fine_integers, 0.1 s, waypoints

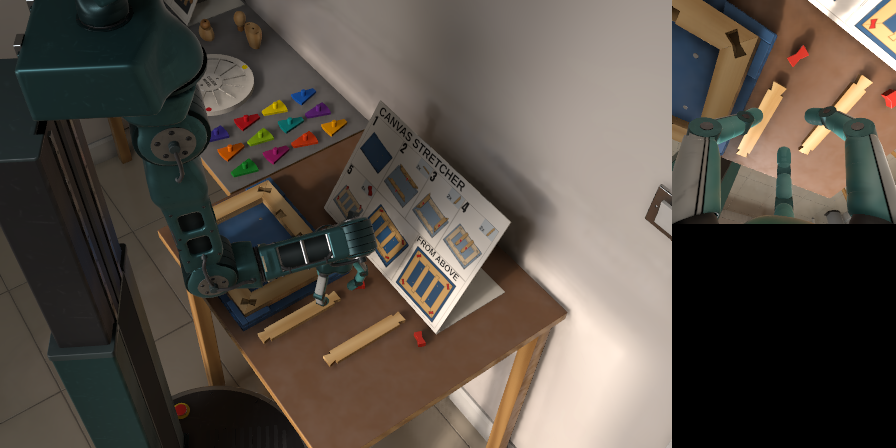R 319 121 96, -1 2 -100, 50 -87 -2, 58, tips 0 -37 153, 32 18 152, -32 19 152. Base. Camera 244 -859 1457, 5 64 -76, 100 -8 0
31861,12125,9580,-30184,-8056,27,5759,0,-3716,15251,3181,1837,15238,-3238,1869,15246,0,0,0

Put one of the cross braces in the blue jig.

35300,7824,7942,-30228,-8040,-42,5775,0,-3740,15257,3192,1885,15245,-3275,1875,15253,-1,-1,-2
